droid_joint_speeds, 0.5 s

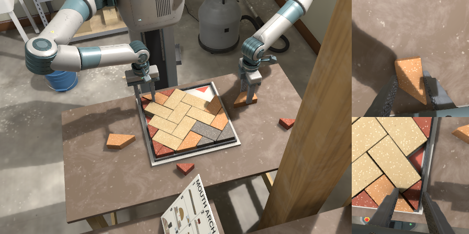R joints 98 30 -113 135 -100 73 -74, 414 -118 877, 3 -2 -100, -1 -100 2, 51. L joints 100 56 -118 122 -96 70 -24, 497 306 857, 0 0 -100, 100 0 0, 55. Torso joints 690. Base. Camera 1407 -165 1980, -61 10 -78, 24 97 -6

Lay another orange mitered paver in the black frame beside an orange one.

[0.08, 0.12, 0.03, -0.04, 0.11, 0.01, 0.25, 0.44, 0.19, 0.01, 0.03, 0.05, 0.19, 0.11, -0.09, 0.65, 0.000, 0.000, 0.000, 0.000]
